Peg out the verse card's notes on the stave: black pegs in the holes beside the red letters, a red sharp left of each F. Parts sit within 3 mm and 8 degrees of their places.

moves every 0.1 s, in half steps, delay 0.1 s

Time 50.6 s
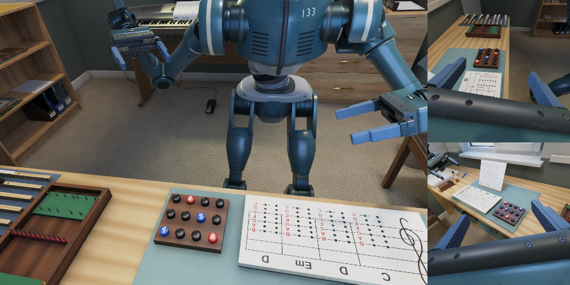C539 R451561413547531417415490448110e439609496 L558578356406534509517521596110e639605404

hold
B500499500
B498495500
B496490500
B495486500
B494481500
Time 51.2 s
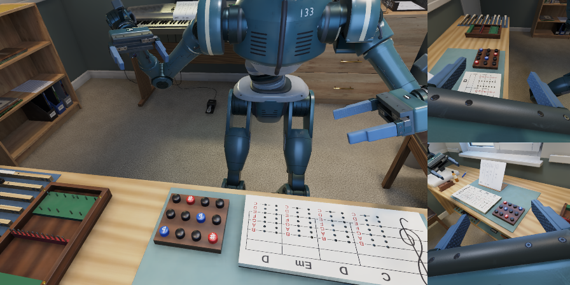C539 R448561415547531417415489448110e436609498 L556578358406534509517521596110e635605406

B492477500
B491474500
B490471500
B489468500
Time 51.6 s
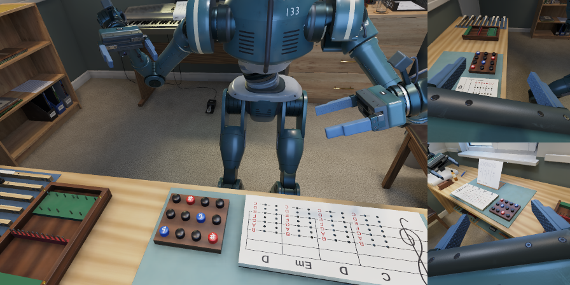C539 R438561420547531417415489448110e425609503 L546578363406534509517521596110e624605411

B488465500
B488464500
B488464500
B488464500
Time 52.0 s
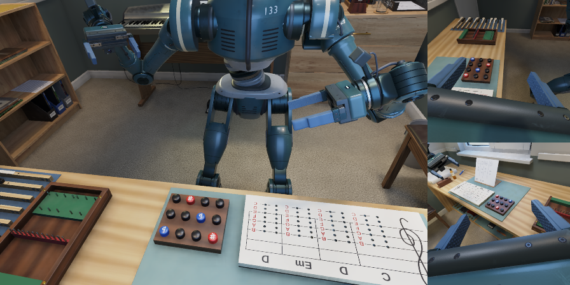C539 R423561428547531417415489448110e410609511 L531578370406534509517521596110e610605419

B488464500
B488466500
B488467500
B489469500
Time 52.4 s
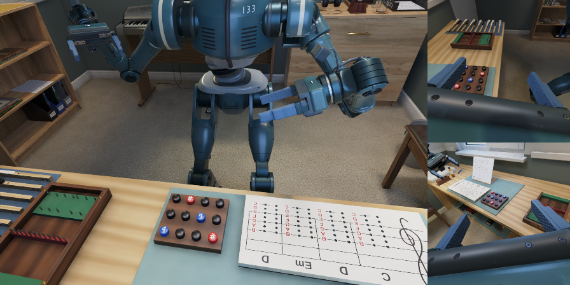C539 R409561436547531417415490448110e396609519 L516578378406534509517521596110e595605427

B491472500
B492476500
B493480500
B494484500
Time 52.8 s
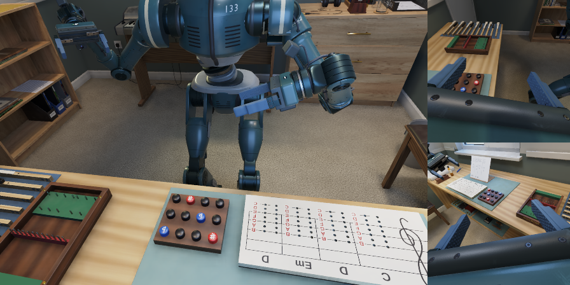C539 R397561441547531417415490448110e385609524 L505578384406534509517521596110e585605432

B496488500
B498492500
hold
hold
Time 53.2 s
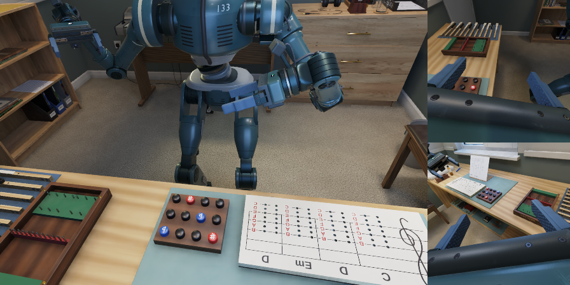C539 R393561444547531417415490448110e382609526 L501578386406534509517521596110e581605434

hold
hold
L496496499498500502500
L489490498499500506500e498500498
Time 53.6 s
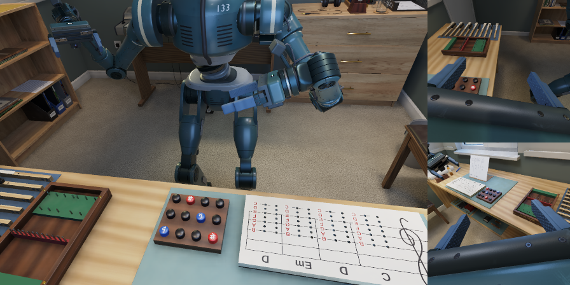C539 R393561444547531417415490448110e382609526 L501578386406533509517521596110e581605434

L483482497498500513500e500498498
L477474496497500517500e497498496
L473466495496500521500e495500497
L468460492497498527500e495500495
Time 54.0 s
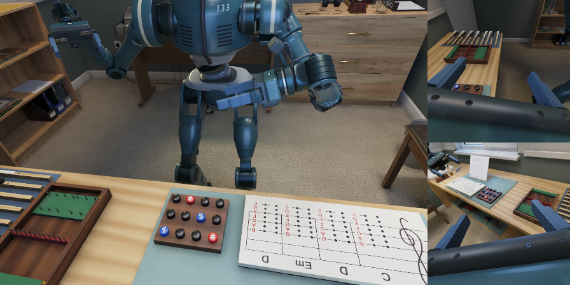C539 R393561444547531417415489448110e382609526 L497573385403524509514524596110e580604433

L465454489498496531500e493500495
L465448487498494533500e491498494
L466444482501492535500e491498494
L469442476504488538500e491498494
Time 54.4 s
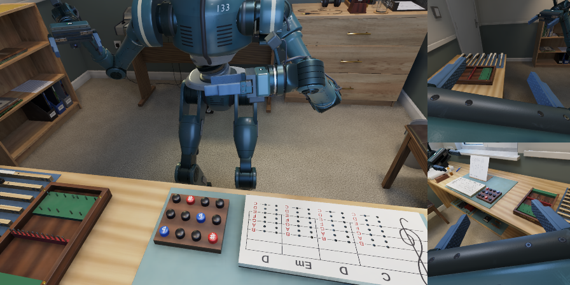C539 R393561444547531417415489448110e382609526 L489562383400500505505528596110e578604431

L471440469504486540500e491500494
L476442462506482540500e490498492
L481448455512478538500e490498492
L485458446515474536500e488500492
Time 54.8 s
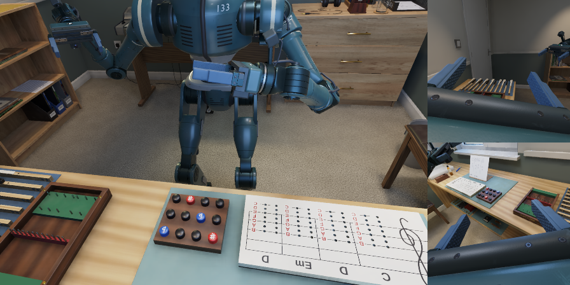C539 R393561444547531417415490448110e382609526 L483550375405471492485523596110e576603429

L489470437519470533500e486498491
L492486430524466528500e488496492
L495502425529464523500e488496492
L499520425532464516500e488498492
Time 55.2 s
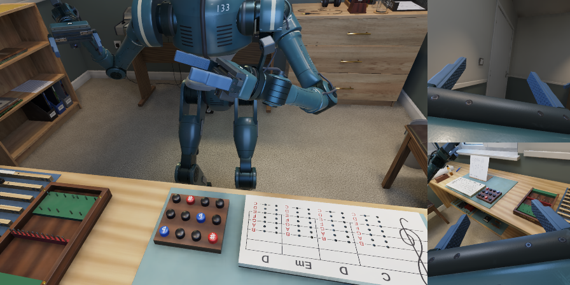C539 R393561444547531417415489448110e382609526 L480545361419454465460501592110e573602427

L499540425535462509500e488496490
L502558428535460503500e488496490
L503574434538462495500e488496492
L505588444541464490500e488494490
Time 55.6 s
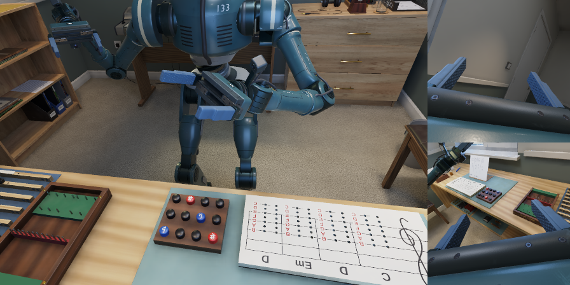C539 R393561444547531417415489448110e382609526 L480555345436463432436476573110e570602425

L505600456542464484500e490492490
L508608468541468480500e490492490
L512610479542470475500e490492492
L515610491541474471500e488494492
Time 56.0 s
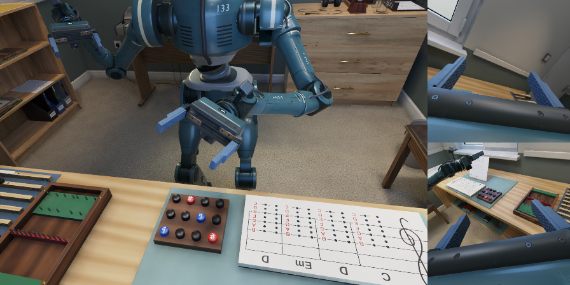C539 R393561444547531417415489448110e382609526 L482577336454496412417468545110e568601423

L517606503537478472500e490494492
L518600511535480471500e490494492
L520588516533484471500
L521580522531486471500
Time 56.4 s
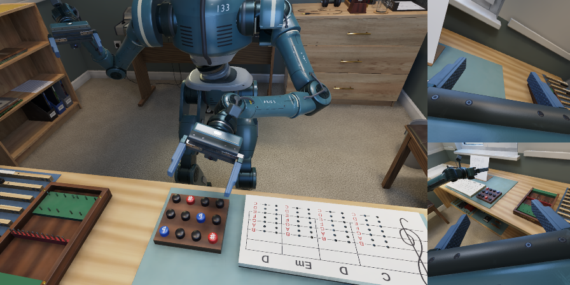C539 R393561444547531417415489448110e382609526 L485598337470526408406476525110e566600422

L521570524527490474500
L519556525524492477500
L517544523521492482500
L514534518515494485500
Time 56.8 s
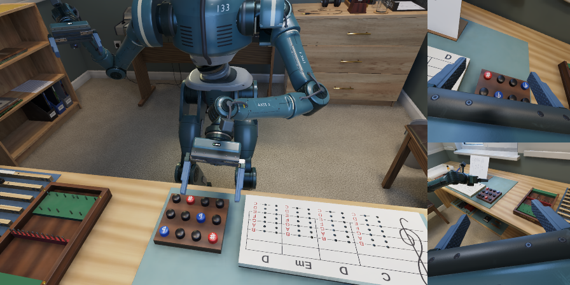C539 R393561444547531417415489448110e382609526 L490615343486552415401494512110e564599421

L511526514510498490500
L506514509507498495500
L503506504
hold
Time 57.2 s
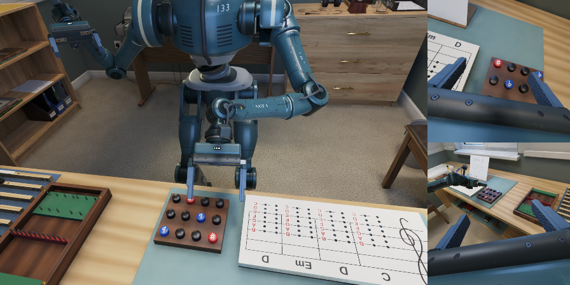C539 R393561444547531417415489448110e382609526 L492619346492558419400500509110e564599421

hold
L500506498500500500460
L499514496500500500460
L499518496500500500460
